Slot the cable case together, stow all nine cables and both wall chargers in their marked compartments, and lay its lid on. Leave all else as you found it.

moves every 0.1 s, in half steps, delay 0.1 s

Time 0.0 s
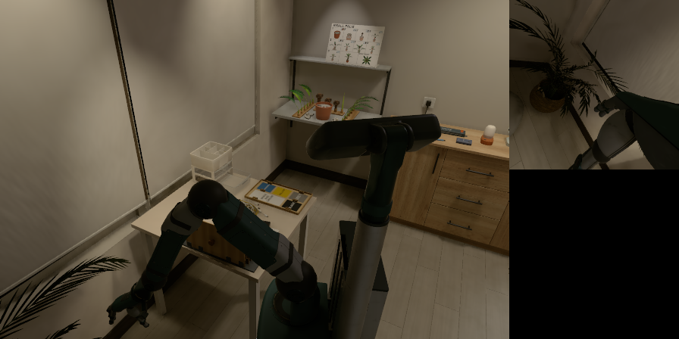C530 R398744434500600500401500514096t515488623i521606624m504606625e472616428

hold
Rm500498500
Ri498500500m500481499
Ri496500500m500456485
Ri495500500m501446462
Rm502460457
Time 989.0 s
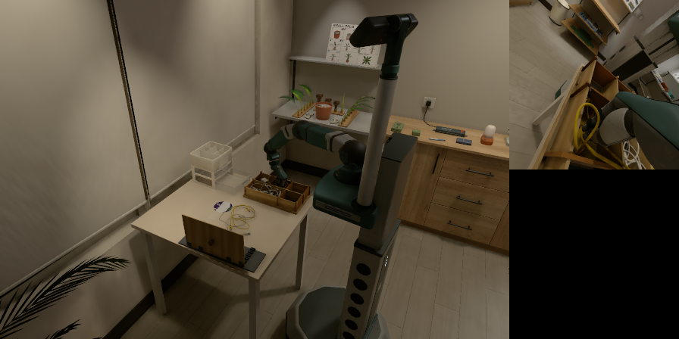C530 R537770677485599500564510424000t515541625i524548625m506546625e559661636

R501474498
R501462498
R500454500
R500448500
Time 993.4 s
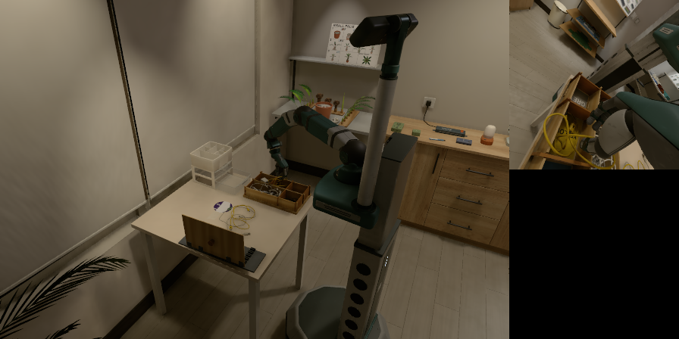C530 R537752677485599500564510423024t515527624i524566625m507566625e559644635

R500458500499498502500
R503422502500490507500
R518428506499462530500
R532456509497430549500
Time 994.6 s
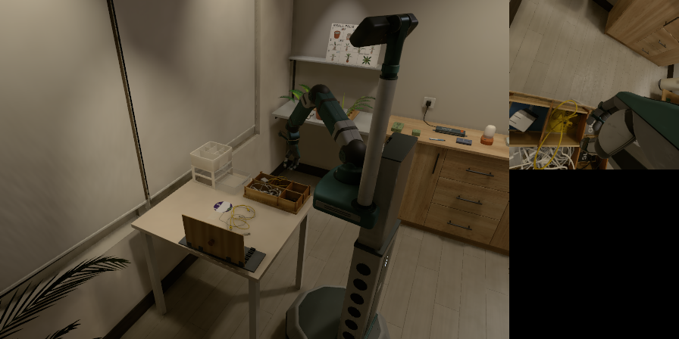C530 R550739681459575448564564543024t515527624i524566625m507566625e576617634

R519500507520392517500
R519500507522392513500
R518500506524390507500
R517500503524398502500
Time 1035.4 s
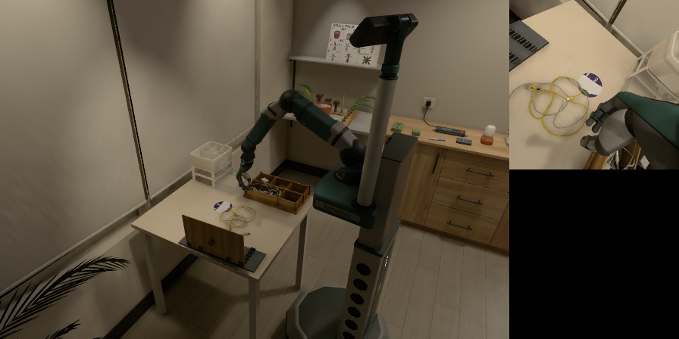C530 R493743632542586470430552549019t515529625i524566626m506560624e540615605

Rt501464498i494534497m500486459
Rt501472496i495524495m501494469
Ri495512497
Rm501499494
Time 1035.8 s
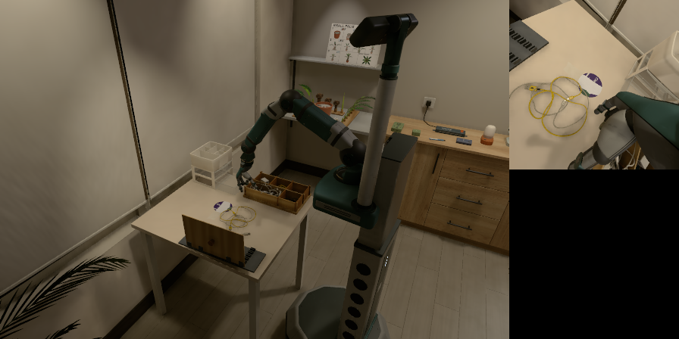C530 R493743632542586470430552549067t516491624i518603624m506543580e540615605

Rm500501495
hold
hold
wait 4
R504530470510514519500t500515502i500492502
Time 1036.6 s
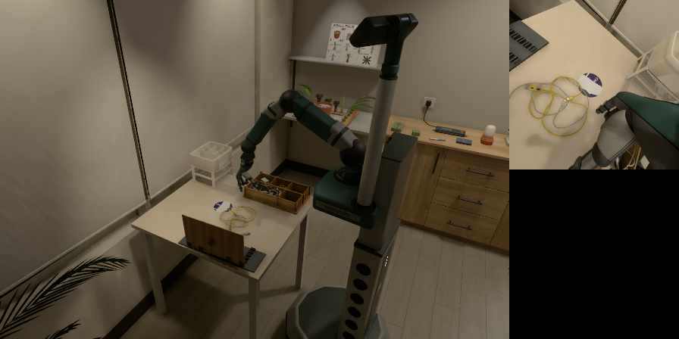C530 R493743632542586470430552549072t516488623i515605624m506543574e540615605

R507560440518530541500t500517500i500489502
R512574419518536552500t500515496i500485498
R513574417513536556500t500511489i500489494
R514578420508532558500t500511484i500488486
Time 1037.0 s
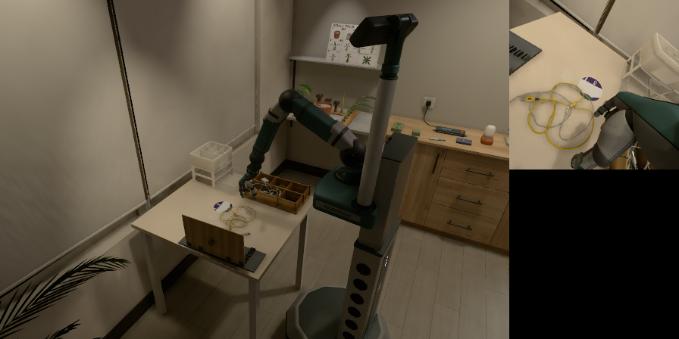C530 R493753623518595474430531564049t516504623i515593625m506543574e538614601

R512578428505528556500t500511487i500489485
R509574445501518542500t501513492i501490489
R506570466499510525500t501510497i501490495
R502562485500504512500t501511499i501491499
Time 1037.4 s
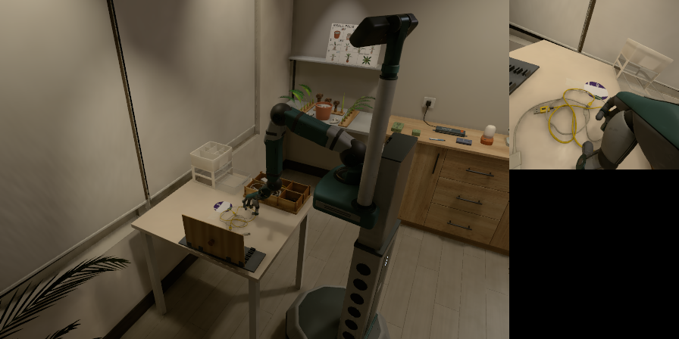C530 R494769609478595478437504578026t516519607i516576609m506543574e529630600

R500552496i502489500
R501540498i501495500
R501530498t500502500i500495500
R500518500t500495500i500498499
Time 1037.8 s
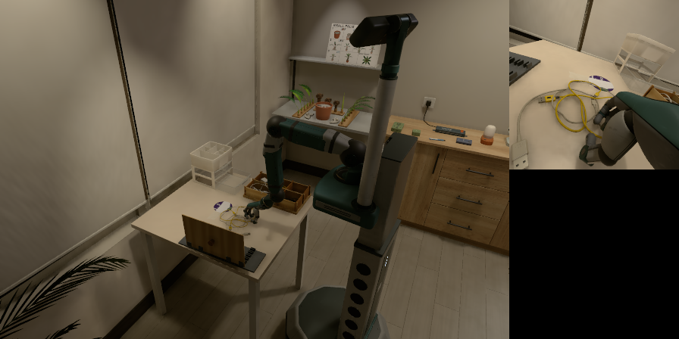C530 R494780607473594478438501579009t517530606i518565608m506543574e526644600

Rt500499499i501494498m500500498
R503504499t500504498i501491497m500500497
Rt500507498i501490497m500500497
Rt500508498i501492497m500500497
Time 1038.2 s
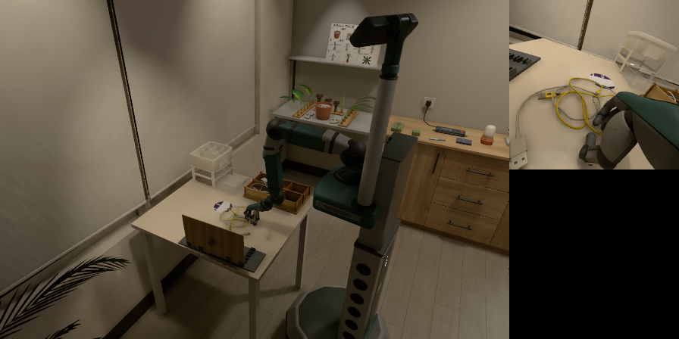C530 R494781608473594478438501579007t518530605i518559606m506543572e526645600

Rt500499502i499508503m500500502
Ri498512505m500500502
Ri498513505m500500502
Rt500496502m500500502
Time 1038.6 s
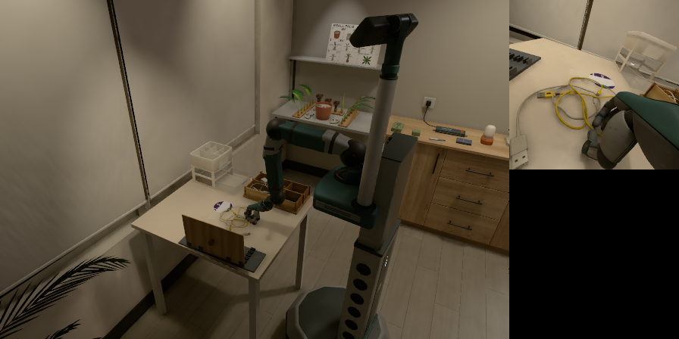C530 R495781607473594478438501579003t518534605i518560607m506543572e526645600

Rt500503501i500498501
hold
Ri500495500
Rt499503500i500495500
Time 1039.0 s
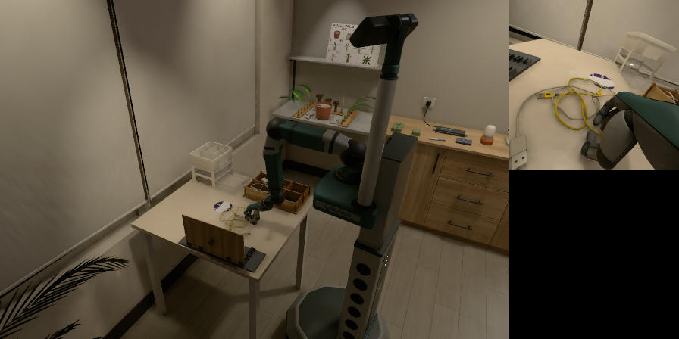C530 R494781608473594478438500579004t518534606i518562608m506543574e526645600

Ri500495500
Rt499500500i501495500
Rt500496500i501495500
Ri501495500
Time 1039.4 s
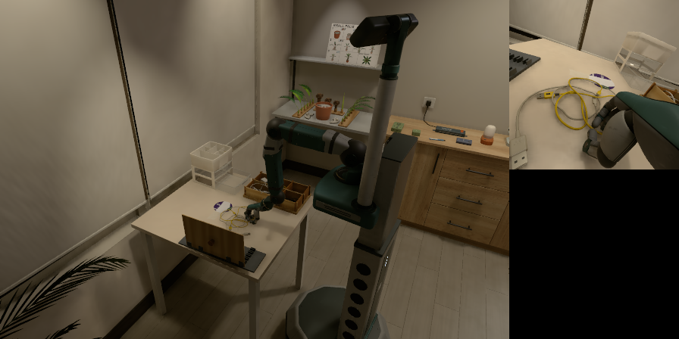C530 R494781608473594478438500579000t518536606i519556608m506543574e526645600

Ri500496500
Ri500496500
Ri500496500
hold
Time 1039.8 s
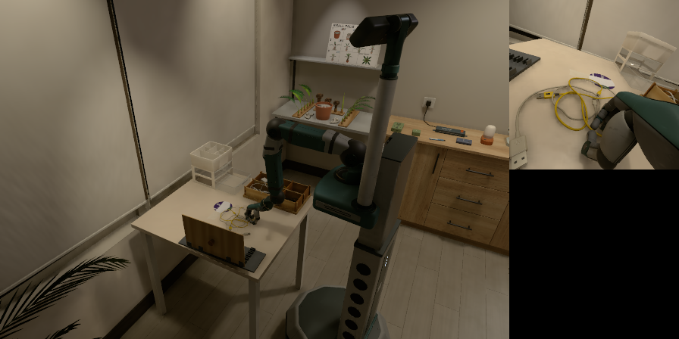C530 R494781608473594478438500579000t518533606i519551607m506543574e526645600

Rt500502500i500498499
Rt500507498i501496497m500500497
Rt501510496i502493495
Ri502492495m500500497
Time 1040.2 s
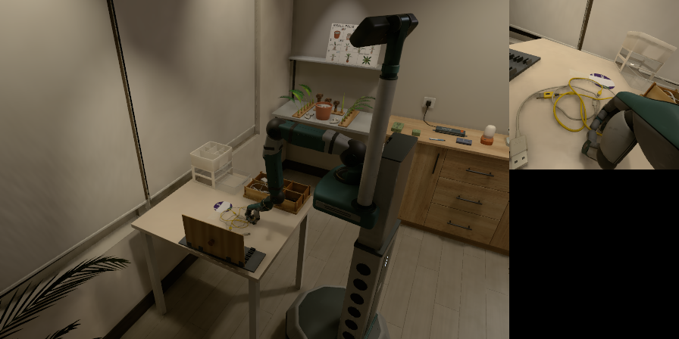C530 R494781608473594478438501579000t518535605i520549607m506543572e526645600

Rm500500497
Rt501508497m500500497
Rm500500497
Rm500500497
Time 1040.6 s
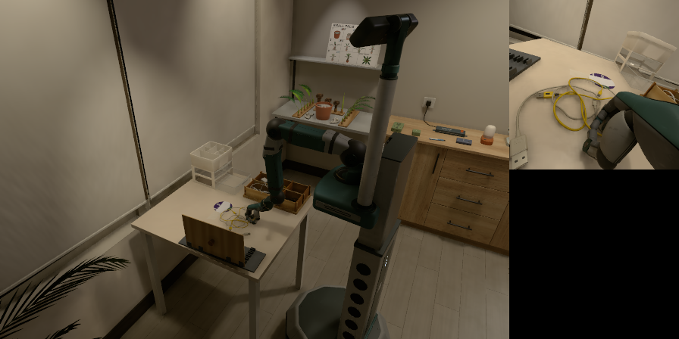C530 R494781608473594478438501579000t518536605i520549607m506543569e526645600

Rm500500497
Rm500500497
Rm500500497
Rm500501498
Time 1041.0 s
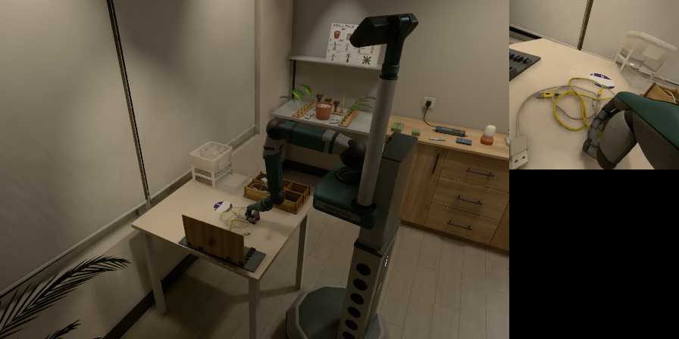C530 R494781608473594478438501579000t518536605i520549607m506543565e526645600

R500502500
R500498500m500501499
R500490500i502492495m500501499
R500482500t500508497
R500468500t500505498i501495497
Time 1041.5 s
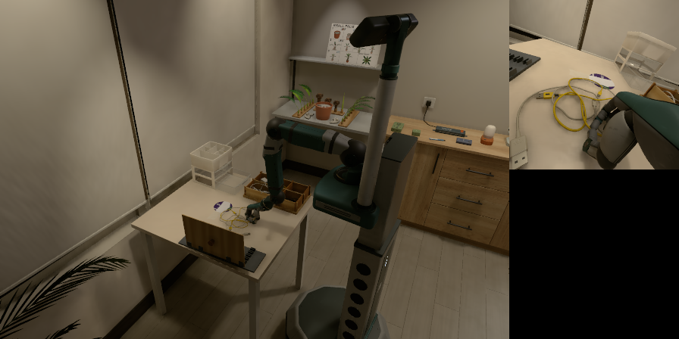C530 R494780608473594478438501579000t518536606i520549607m506545563e526643600

R500452500
R500444500t500504498i501496497
R498448499m500500501
R498460499
